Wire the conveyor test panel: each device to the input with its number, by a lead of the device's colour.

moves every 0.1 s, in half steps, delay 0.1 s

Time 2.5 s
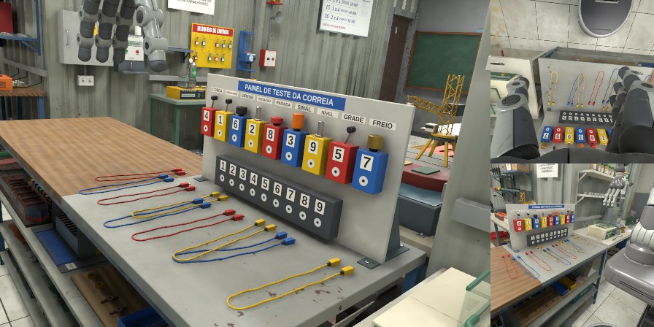C516 R451507408500600500432500573152t500408676i530590678m500590678r470590678e353434403

hold
Ri500503499r500503499
Ri500513494r500513494
Ri500520490r500520490
Ri500527483r500527483
Ri500521485r500521485
Ri500513490r500513490
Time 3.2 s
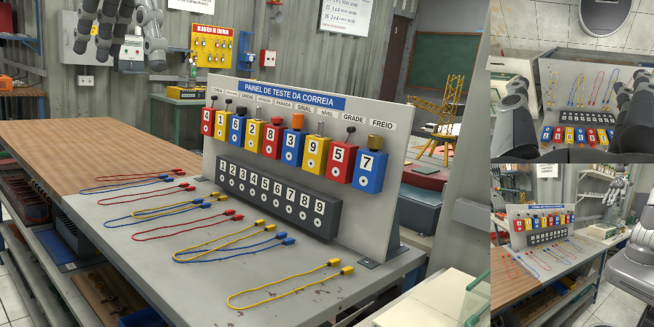C516 R451507408500600500432500573152t500407676i530618663m500590678r470618663e353434403

Ri500507494r500507494
hold
Rt500501500m500499500
R496506516t500509500m500491500
R492516541500498500500t500512500m500488500
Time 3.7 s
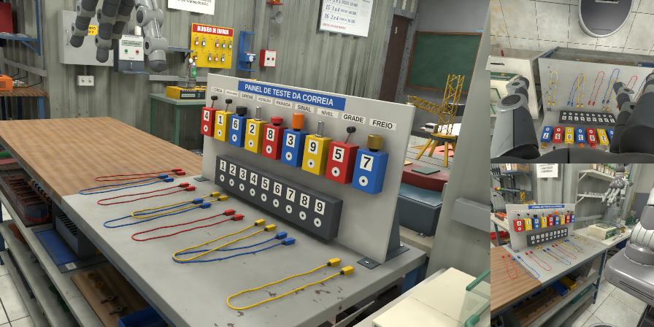C516 R451507409500600500432500573152t500410676i530625657m500587679r470625657e353434403

R485528570501496498500t500511499m500489499
R479536588503496497500t500509499m500490499
R472538594503494497500t500507500m500489500
R470540594503492497500t500507500m500488500
R468540595505492497500t500507500m500488500
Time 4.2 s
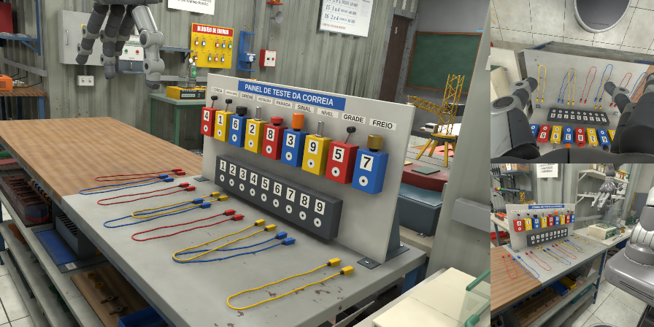C516 R446516430502600502429500570122t500424676i530625657m500569678r470625657e349433410

R466540593505492497500t500507500m500488500
R462540592505492497500t500508500m500488500
R461540588505492497500t500508499m500488500
R458540587505492497500t500509500m500488500
R454540588505492497500t500509500m500488500
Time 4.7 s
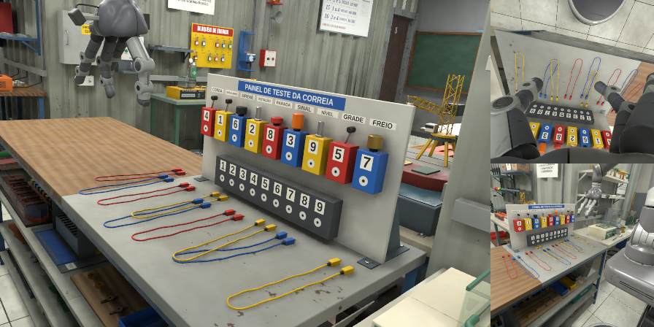C516 R436528456505600505424500565092t500435676i530625657m500551678r470625657e344432417

R452540587505492497500t500510500m500488500
R449540585505492497500t500510500m500488500
R447540582505494497500t500510500m500488500
R444540580505494497500t500511500m500488500
R450534571503494497500t500511500m500488500e522502488
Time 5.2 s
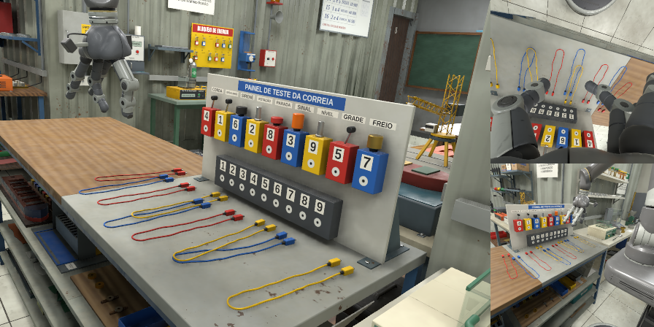C516 R420540482508599510419500559057t500450676i530625657m500530678r470625657e343432420

R462526553504496499500t500512500m500495500e530502482
R479516530t500512500m500495500
R491506513t500512500
Rt500513500
hold
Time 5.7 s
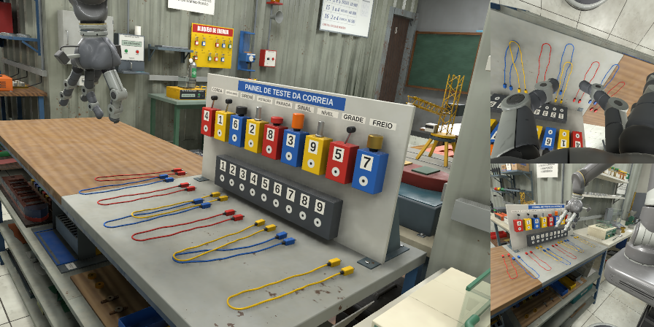C516 R414544490508599511418500558032t500467676i530625657m500522678r470625657e347433418

Rt500508497i500497503m500486495r500497503
Rt500504500i500500501m500500499r500500501
Rt500507498i500498502m500493497r500498502 B500500499
Rt500502501i500501499m500507502r500501499 B500500493
Rt500504499i500499500m500495499r500499500 B500500482
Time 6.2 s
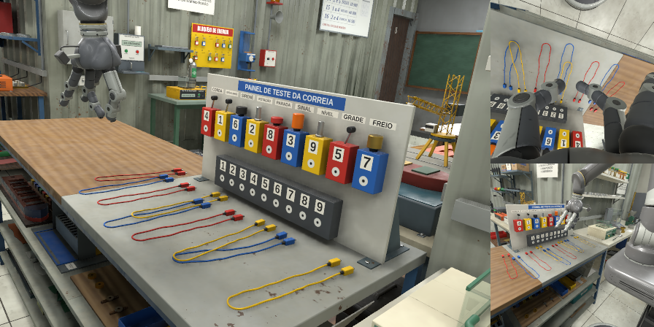C516 R415544489508599511419500558017t500476675i530623658m500516676r470623658e347433418

Rt500499501i500501499m500506502r500501499 B500500470
R501500498i500503497r500503497 B500500460
R501500498i500503497r500503497 B500500450
Ri500504496r500504496 B500500442
Ri500505496r500505496 B500500435
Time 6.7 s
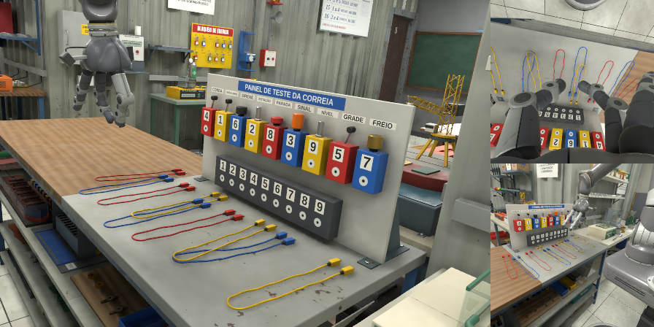C516 R428544472510599510430500571023t500476676i530621661m500522678r470621661e349433413

R501500498 B500500430
Ri500503497r500503497 B500500426
B500500424
B500500424
B500500427
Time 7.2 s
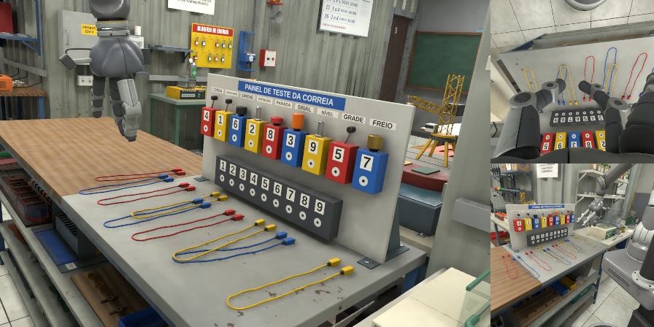C516 R443544440512599507453500588023t500476676i530625657m500522678r470625657e350433406

B500500431
B500500437
B500500443
R500500502 B500500452
B500500462
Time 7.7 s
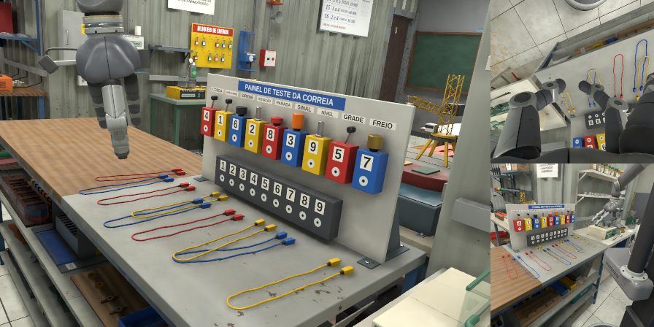C516 R447544411513599504475500597023t500476676i530625657m500522678r470625657e350433399

B500500473
B500500484
R499500502 B502500494
B511500499
B526500501
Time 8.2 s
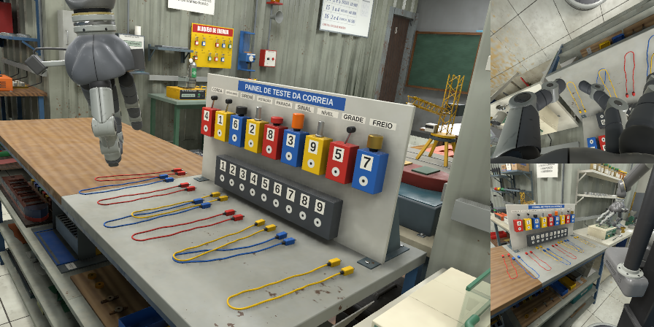C516 R448544404514599503480500598023t500476676i530625657m500522678r470625657e350433397

R506502500 B540500501
B549500500
B553500500
B551500500
B543500500
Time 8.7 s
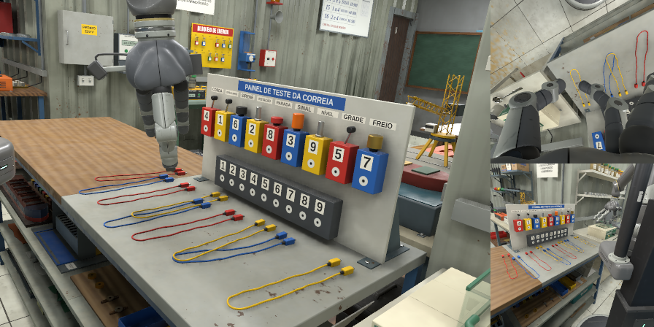C516 R476544404514599503480500598023t500476676i530625657m500522678r470625657e377433397

B531500500
B515500500
B503500504
B500500513
B501500526
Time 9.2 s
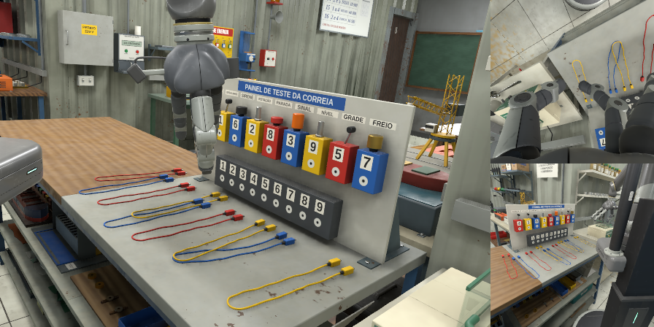C516 R483544406514599503479500598023t500476676i530625657m500522678r470625657e386433398

B502500537
R500500502 B503500547
B504500556
R500500502 B505500564
B505500569
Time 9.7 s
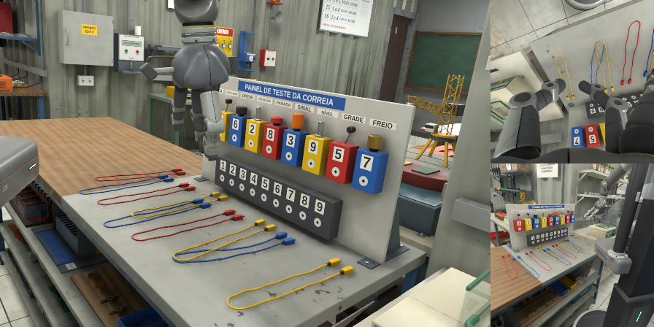C516 R483544430513599506460500592023t500476676i530625657m500522678r470625657e389433403

B505500573
R498498500 B505500575
R499500502500498500500 B506500575
B506500573
R502500500500500500500 B505500569
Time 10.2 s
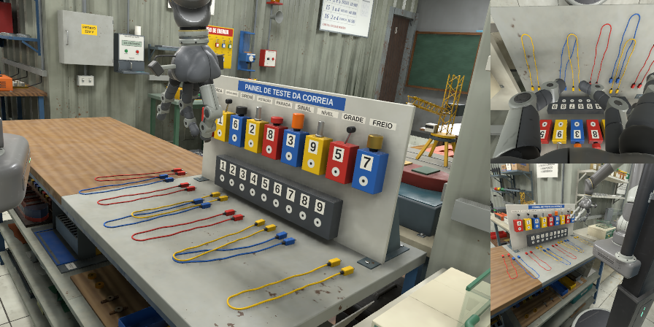C516 R474544465510599509435500576023t500476676i530625657m500522678r470625657e391433412

R500498498 B504500563
B504500555
B503500546
B503500536
R501500498 B502500525
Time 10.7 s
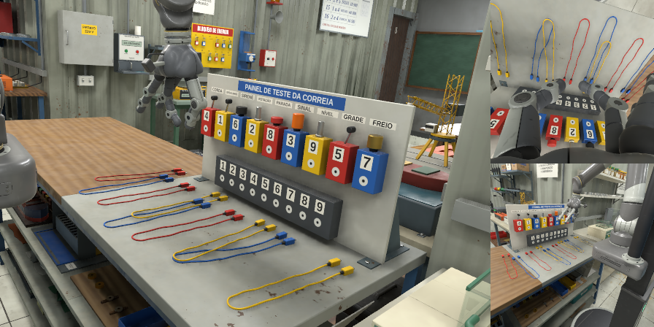C516 R461544487509599511421500562023t500476676i530625657m500522678r470625657e391433419

B501500513
R501500498
R501500498
hold
hold
